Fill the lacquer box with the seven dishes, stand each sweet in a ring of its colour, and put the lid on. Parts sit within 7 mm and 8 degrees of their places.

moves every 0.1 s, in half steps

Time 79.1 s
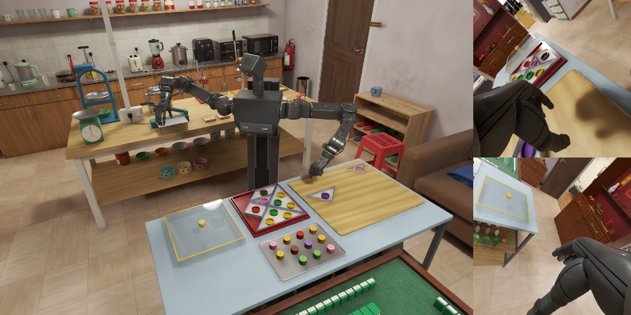C531 R397651612500600500474500403081t513490603i518589604m503590605r489590602l476588586e410630705 L597719568499600497591502540029t513490604i512431605m505464562r492467555l482467550e650661639

L643502570e486522619
L643500570e481520609
L644500568
L643500570e482496574
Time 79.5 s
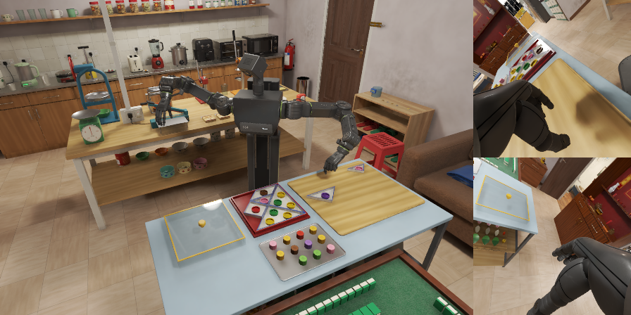C531 R397651612500600500474500403081t513490603i518589604m503590605r489590602l476588586e410630705 L619719579499600498591502541029t513490604i512431605m505464562r492467555l482467550e647665657

L644500568e488468552
L645500571e495442535
L646502569504500498500e500428519
L644506568e502426501
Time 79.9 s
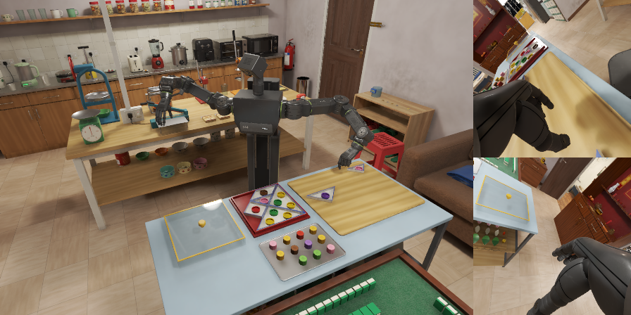C531 R397651612500600500474500403081t513490603i518589604m503590605r489590602l476588586e410629705 L641720590499600499591501541029t513490604i512431605m505464562r492467555l482467550e646658665

L637514564e505442489
L627524557e507452474
L605528548e509474470
L574526533e507492478
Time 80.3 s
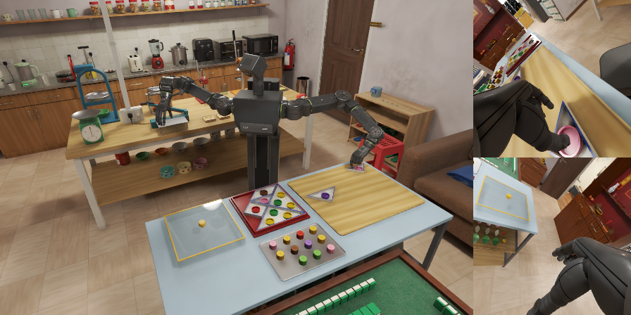C531 R398651612500600500474500403081t513490603i518589604m503590605r489590602l476588586e410630705 L660723598499600500591501541029t513490604i512431605m505464562r492467555l482467550e646651662

L543516518e504500486
hold
hold
L503500502
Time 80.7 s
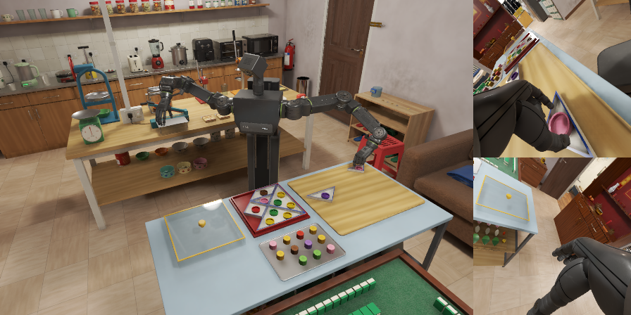C531 R398651612500600500474500403081t513490603i518589604m503590605r489590602l476588586e410629705 L663725600500600500591500541029t513490604i512431605m505464562r492467555l482467550e647651661

hold
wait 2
L497502501
L496506500
L496512500
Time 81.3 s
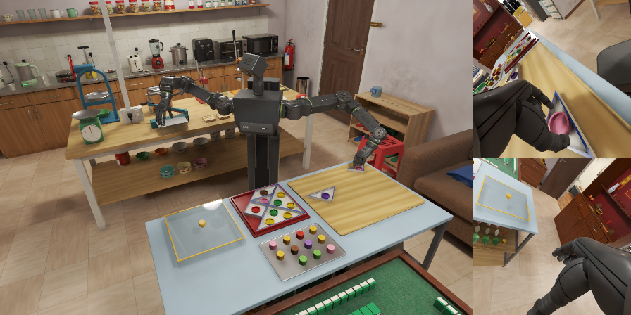C531 R398651612500600500474500403081t513490603i518589604m503590605r489590602l476588586e410629705 L663725600500600500591500541029t513490604i512431605m505464562r492467555l482467550e647651661

L498518499
L500522500
L500522500
hold
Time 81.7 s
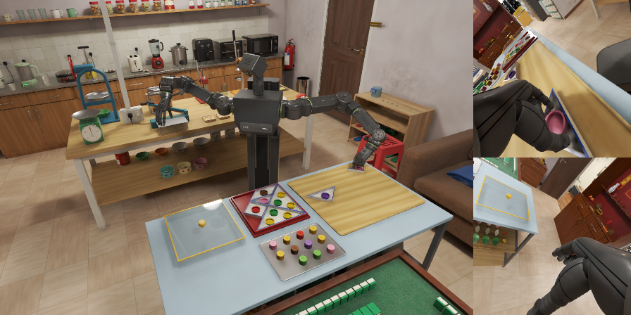C531 R398651612500600500474500403081t513490603i518589604m503590605r489590602l476588586e410629705 L663728600500600500591500540029t513490604i512431605m505464562r492467555l482467550e647652660

L498508499
hold
hold
hold
Lt500497500i501503500
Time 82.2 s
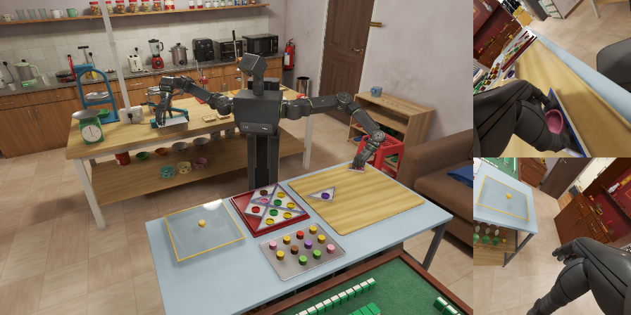C531 R398651612500600500474500403081t513490603i518589604m503590605r489590602l476588586e410629705 L663729600500600500591500540029t513490604i512431605m505464562r492467555l482467550e647653660

Lt500495500i501505500
Lt500495500i500505500
Lt500496500i500505500
Lt500496500i500505500
Lt500499500i500505500
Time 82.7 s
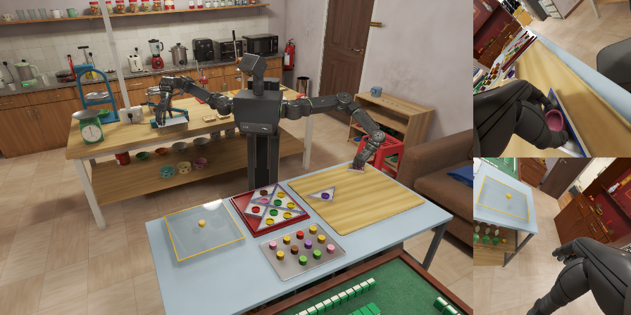C531 R397651612500600500474500403081t513490603i518589604m503590605r489590602l476588586e410629705 L663729600500600500591500541021t513485605i513437606m505464562r492467555l482467550e647653660

Lt500499500i500503500
Lt500494499i501507499m500500499r500499499l500500499
Lt500489498i501511498m500500497r500500498l501500498
Lt501488498i502512497r500500497
Lt501487498i501513497m500500497l501500498
Lm500500497r500500498l500500498
Lt501489498i501510498r500500498l500500498
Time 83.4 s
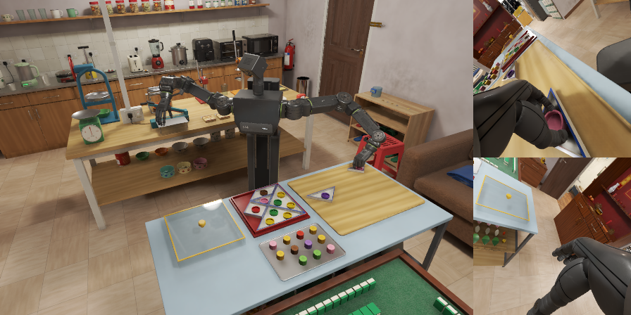C531 R398651612500600500474500403081t513490603i518589604m503590605r489590602l476588586e410629705 L663729600500600500591500541019t513484604i513439605m505464558r492467552l482467547e647653660

Lt501493499i501507499m500500497r500500498l500500498
Lt500494499i500505499r500499498
Lm500499499l500499499
hold
Li501506499r500499500
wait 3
Lm500500501l501501500
hold
Ll501501500
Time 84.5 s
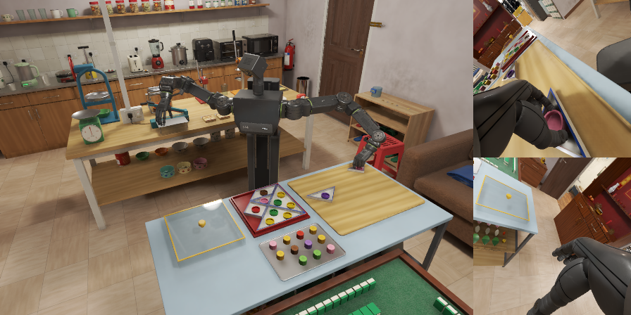C531 R398651612500600500474500403081t513490603i518589604m503590605r489590602l476588586e410629705 L663729600500600500591500541021t513484604i513438605m505463556r492465550l483467545e647653660

Ll501501500
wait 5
L500494500
L500484500
L500464500
L498446499
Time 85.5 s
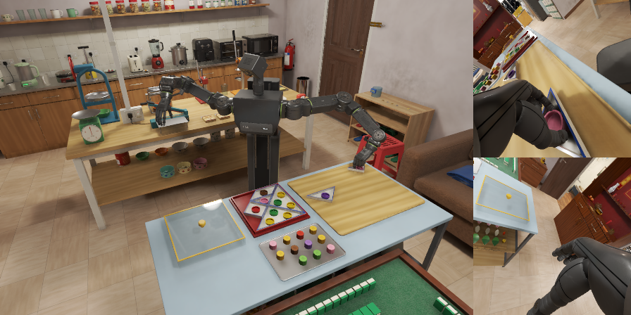C531 R398651612500600500474500403081t513490603i518589604m503590605r489590602l476588586e410629705 L663728600500600500591500541021t513484604i513438605m505463556r492465550l483468545e647652660

L496440495
L490446486
L474464462500496500500
L456480434500492500500
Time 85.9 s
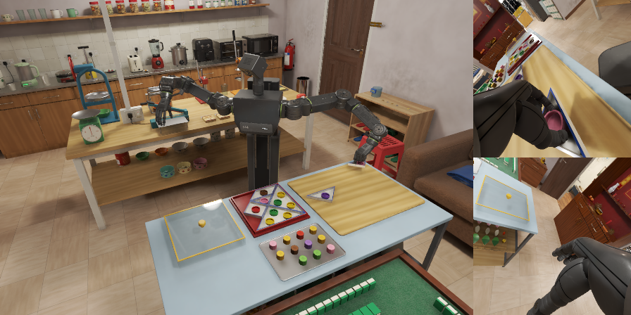C531 R398651612500600500474500403081t513490603i518589604m503590605r489590602l476588586e410629705 L662719598500600500591500541021t513484604i513438605m505463556r492465550l483468545e647649662

L440492405500488500500
L426498389500486500500
L415498380500484500500
L409498378499482502500
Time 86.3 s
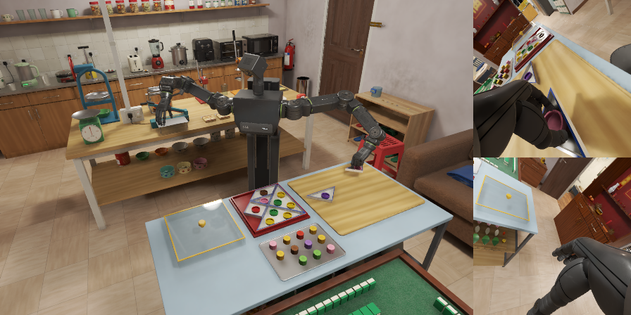C531 R398651612500600500474500403081t513490603i518589604m503590605r489590602l476588586e410629705 L652718582501600501588499547021t513484604i513438605m505463556r492465550l483468545e648649654

L405498381499480502500
L403498384499478502500
L401498387497478501500
L399498391497476501500
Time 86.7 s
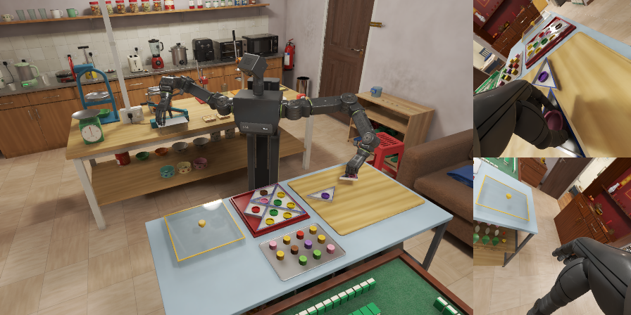C531 R398651612500600500474500403081t513490603i518589604m503590605r489590602l476588586e410629705 L637718564500600501583499556021t513484604i513438605m505463556r492465550l483468545e650649643

L397498394497474501500
L395498397497472501500
L391498403497472501500
L389498406497472501500
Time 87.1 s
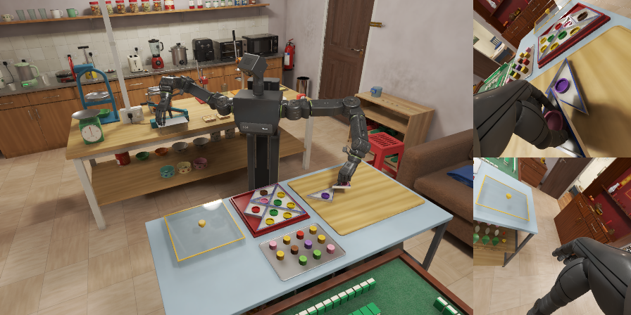C531 R397651612500600500474500403081t513490603i518589604m503590605r489590602l476588586e410629705 L622718547500600501574499567021t513484604i513438605m505463556r492465550l483468545e650650630

L387498409497470501500
L386498411497468501500
L384498414497466501500
L382498418497466501500
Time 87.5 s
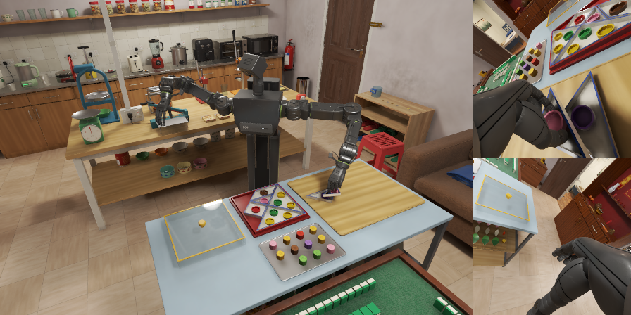C531 R397651612500600500474500403081t513490603i518589604m503590605r489590602l476588586e410629705 L604719533500600501562499579021t513484604i513438605m505463556r492465550l483468545e647654616

L380496421497464501500
L378496427497464501500
L375496428497462501500
L373496431497460501500
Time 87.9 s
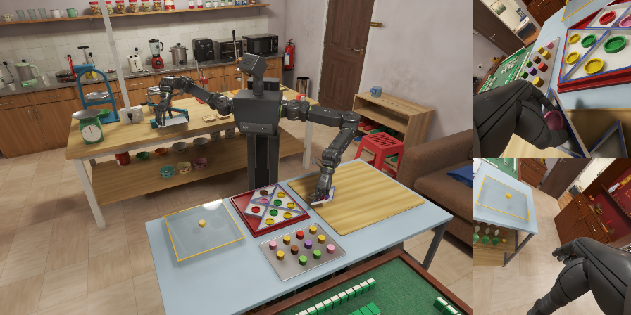C531 R397651612500600500474500403081t513490603i518589604m503590605r489590602l476588586e410629705 L585719521500600501546499589021t513484604i513438605m505463556r492465550l483468545e640660601

L371496435498458499500e419532396
L370496439498458499500e406526395
L367496441498456499500
L365498447498456499500
